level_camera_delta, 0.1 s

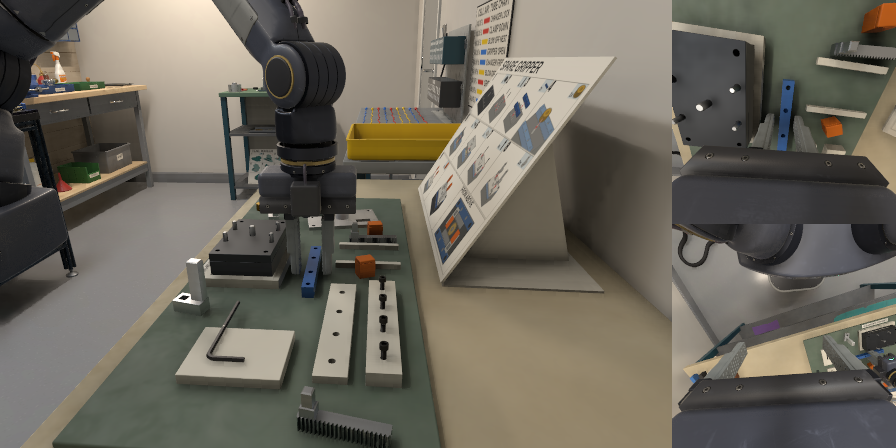R -372 -54 213, 0 100 0, 31 0 95, 110. L -33 239 490, 0 100 0, 100 0 -4, 28. Base. Camera 266, 0 36 93, 100 1 0

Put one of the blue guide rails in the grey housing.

R500500500500500500500 L500500501500500500472 B500500500
